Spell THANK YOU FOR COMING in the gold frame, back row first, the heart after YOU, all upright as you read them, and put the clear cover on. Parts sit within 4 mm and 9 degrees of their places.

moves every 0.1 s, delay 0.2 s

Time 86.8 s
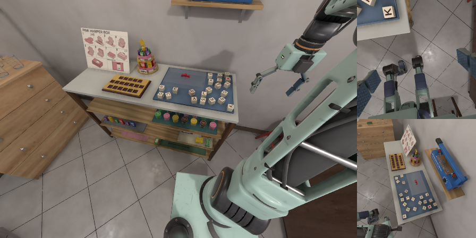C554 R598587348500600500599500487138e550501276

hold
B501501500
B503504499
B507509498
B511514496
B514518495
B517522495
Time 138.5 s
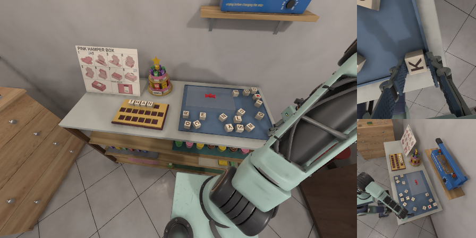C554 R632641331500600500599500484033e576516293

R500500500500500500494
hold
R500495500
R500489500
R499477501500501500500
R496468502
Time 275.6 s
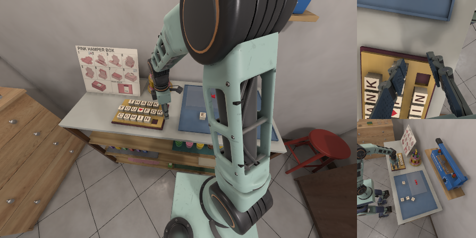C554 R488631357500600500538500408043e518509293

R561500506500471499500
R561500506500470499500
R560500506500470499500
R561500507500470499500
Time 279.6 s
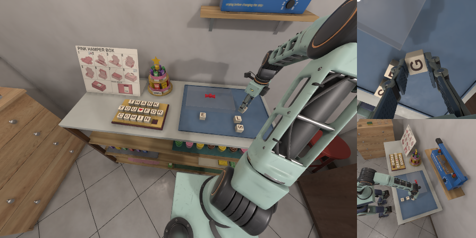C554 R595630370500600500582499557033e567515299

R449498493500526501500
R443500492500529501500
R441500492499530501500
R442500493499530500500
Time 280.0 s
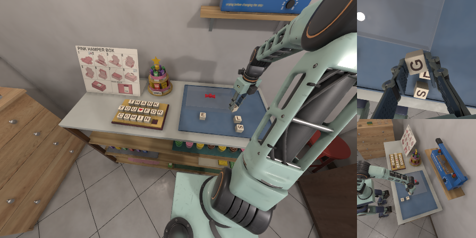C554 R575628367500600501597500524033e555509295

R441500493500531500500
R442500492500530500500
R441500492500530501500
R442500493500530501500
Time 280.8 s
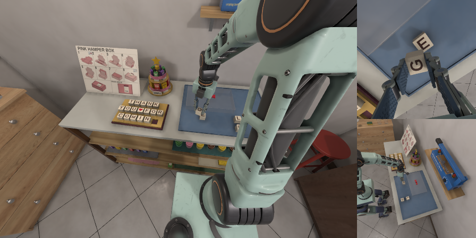C554 R524628360501600500579499439033e534505290

R441500493500531501500
R442500493500530500500
R442500492500530500500
R442500493501530501500
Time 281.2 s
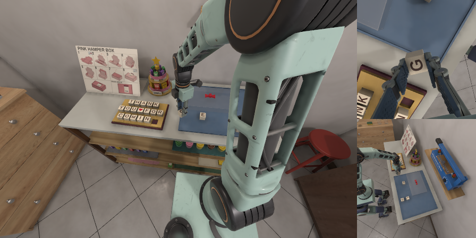C554 R498628356501600500544499410033e524506291

R442500493501530501500
R446501493500528501500
R454504494500524501500
R468511496501517501500
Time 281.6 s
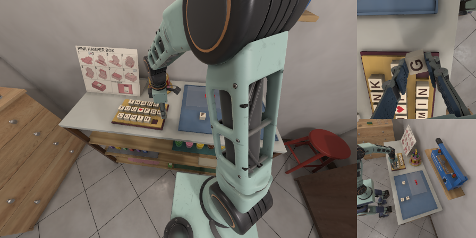C554 R473628353501600500502500400033e513509292

R483518498500510500500
R493517499
R498511500500501501500
R500505500
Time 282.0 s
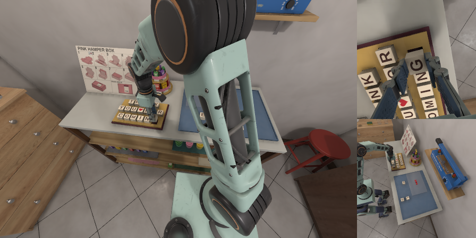C554 R464634352501600499484499401033e506513294

hold
R501500500
hold
hold
R500502500
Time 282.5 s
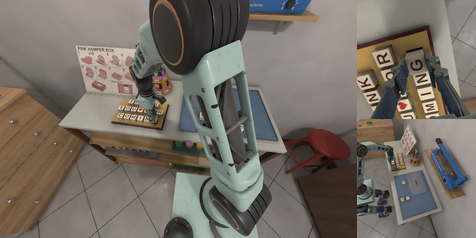C554 R464635352500600500484500401033e506513295

R500505500
R500506500
R500505501
R500505500
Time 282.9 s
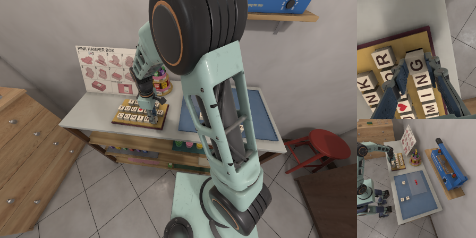C554 R464637352500600500484500401033e505514295

R500505500
R500505500
R500504500
R500504500
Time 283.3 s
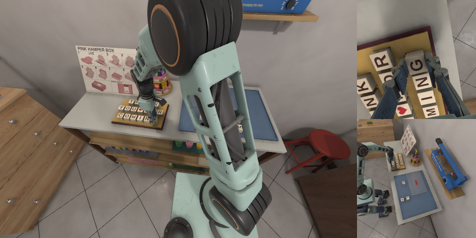C554 R464639352500600500484500401033e505514296

R500505500
hold
R500500500
hold
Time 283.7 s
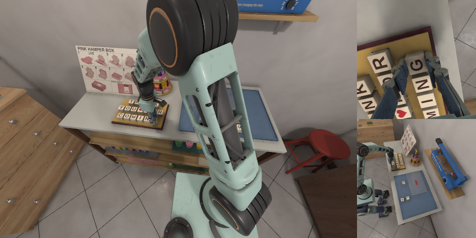C554 R464641352500600500484500401033e504515297

hold
hold
hold
hold
R500500500500500500510
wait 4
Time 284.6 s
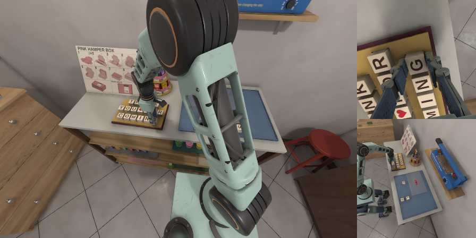C554 R464641352500600500484500401043e504515297

R500497500
R500492500
R503482502
R507470504
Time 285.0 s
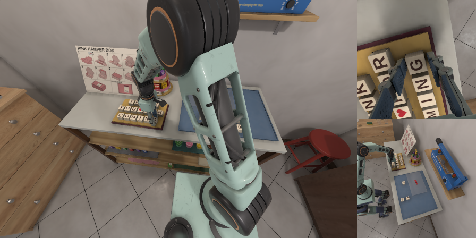C554 R464639352500600500484500401043e505515296

R518469510
R532477517
R543488523
R549496526
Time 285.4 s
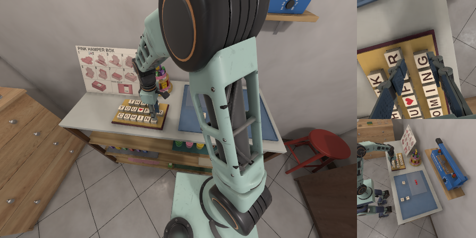C554 R470628355500600500484500401043e509511293

R552499528
R553501529500499499500
R552500529
R552500528
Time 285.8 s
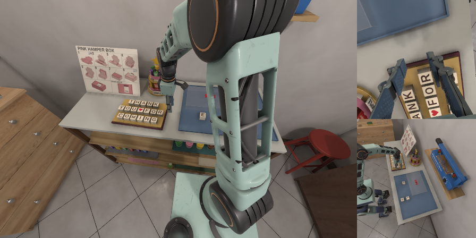C554 R494626368500600500485500401043e518511297

R552500528
R553500529501499500500
R552501528
R552500528
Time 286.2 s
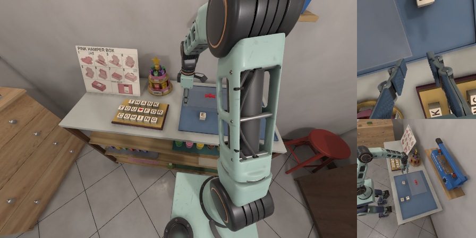C554 R517626381500600500486500401043e526514304

R552500528
R553500528
R548500526500499500500
R541500522
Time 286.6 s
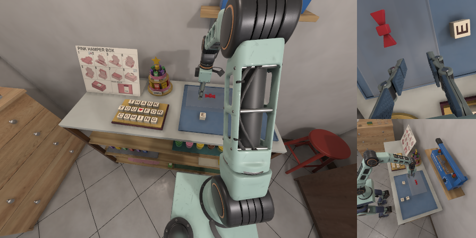C554 R537626392500600500486500401043e532518311

R530501516
R516501509
R506500504501500499500
hold
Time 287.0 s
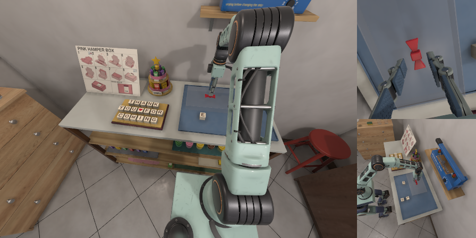C554 R553626400499600500487499401043e540525319

hold
R499501500
R499502498
R498504496
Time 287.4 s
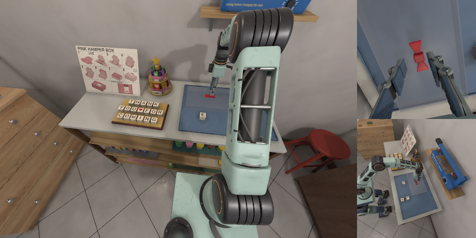C554 R553626401500600500487500401043e540525319

R499507497
R499511498
R500513500
R500513500
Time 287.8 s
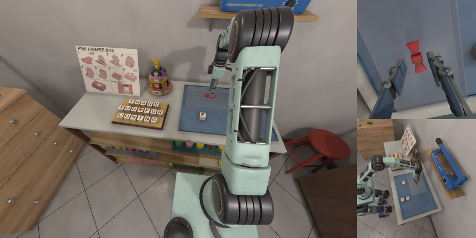C554 R553630399500600500487500401043e540525319

R500510500
R500507500
R500504500
R500503500
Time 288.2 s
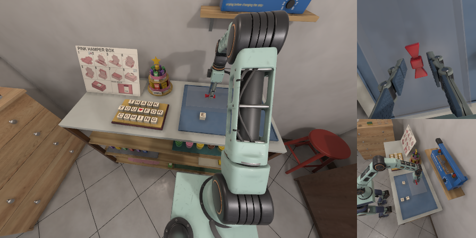C554 R553634400500600500487500401043e540527321

hold
R500500500500500500471
hold
R500500500
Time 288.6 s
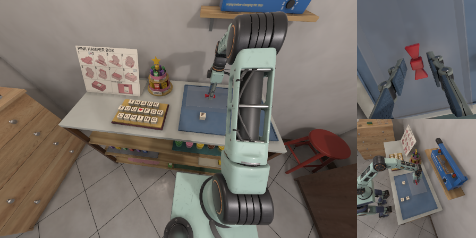C554 R553635400500600500487500401041e540527321

hold
hold
hold
R500497500
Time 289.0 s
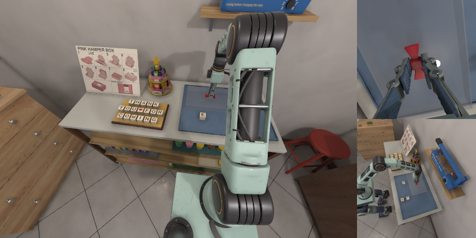C554 R553635400500600500487500401021e540527321

R500492500500500500490
R499482499
R499472499
R494471497
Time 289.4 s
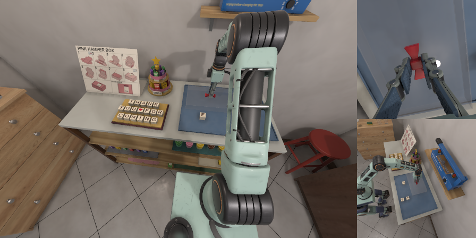C554 R553631399500600500487500401021e539526320

R485482492
R473491486
R463497481
R456499479
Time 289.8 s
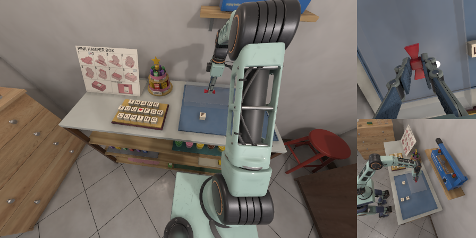C554 R548623397500600500487500401021e538522316

R453500479
R451500480
R450499481499501500500
R451499483
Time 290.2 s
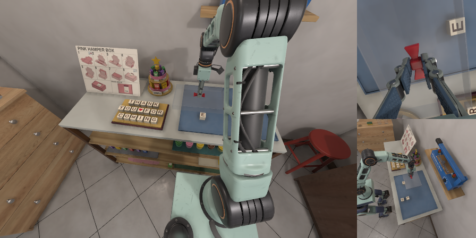C554 R526623387500600501487501401021e528515307

R451500485
R451500486500500501500
R450500487e487499494
R448500487e486501496
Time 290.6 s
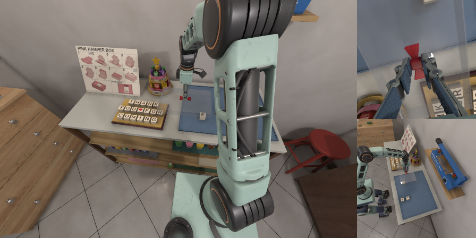C554 R508623380501600500486500401021e523514304

R448500489
R450499491500501500500
R448499492
R448500493
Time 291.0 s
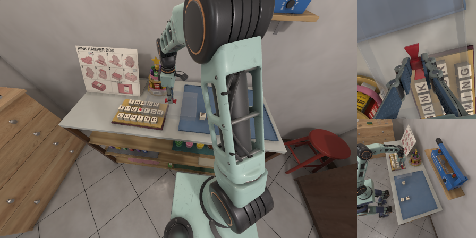C554 R483623375501600500485500401021e513515302

R449500494500500501500
R448500495
R449500496
R452500497
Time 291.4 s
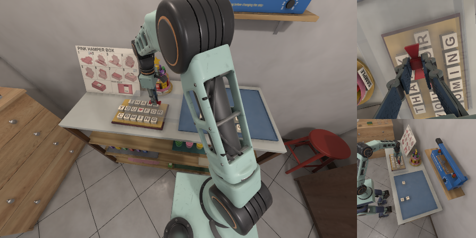C554 R460623372500600500485500401021e503520303

R458500499501501501500
R471505500
R484513499
R494516500
